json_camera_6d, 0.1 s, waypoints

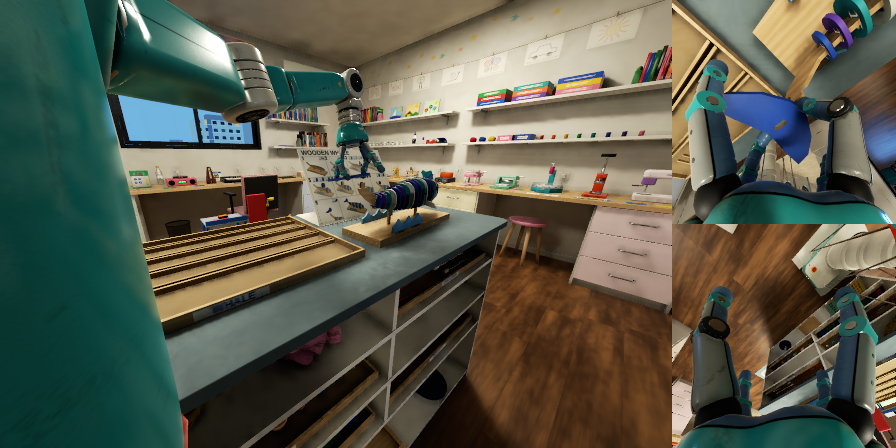R 353 -69 -89, 0 95 30, -62 -23 75, 126, tips 0 -73 123, 72 0 123, 0 72 123, -72 0 123. L 52 -130 596, 12 98 16, 74 -20 64, 44, tips 0 28 122, 76 0 122, 0 -29 122, -85 0 118. Base. Head 52 17. Camera 1087, 0 -95 -30
{"right": {"position": [0.353, -0.069, -0.089], "rotation": [-0.784, 0.183, -0.593, -0.621, -0.234, 0.748], "gripper": 0.126, "thumb": [0.000, -0.073, 0.123], "index": [0.072, 0.000, 0.123], "middle": [0.000, 0.072, 0.123], "ring": [-0.072, 0.000, 0.123]}, "left": {"position": [0.052, -0.130, 0.596], "rotation": [-0.659, -0.040, 0.751, 0.742, -0.200, 0.640], "gripper": 0.044, "thumb": [0.000, 0.028, 0.122], "index": [0.076, 0.000, 0.122], "middle": [0.000, -0.029, 0.122], "ring": [-0.085, 0.000, 0.118]}, "base": [0.000, 0.000, 0.000], "head": [0.901, 0.302]}

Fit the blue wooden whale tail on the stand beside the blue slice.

{"right": {"position": [0.353, -0.069, -0.089], "rotation": [-0.784, 0.183, -0.593, -0.621, -0.234, 0.748], "gripper": 0.126, "thumb": [0.000, -0.073, 0.123], "index": [0.072, 0.000, 0.123], "middle": [0.000, 0.072, 0.123], "ring": [-0.072, 0.000, 0.123]}, "left": {"position": [0.071, -0.134, 0.612], "rotation": [-0.661, -0.056, 0.749, 0.742, -0.204, 0.639], "gripper": 0.029, "thumb": [0.000, 0.007, 0.112], "index": [0.076, 0.000, 0.122], "middle": [0.000, 0.003, 0.106], "ring": [-0.085, 0.000, 0.118]}, "base": [0.000, 0.000, 0.000], "head": [0.896, 0.301]}
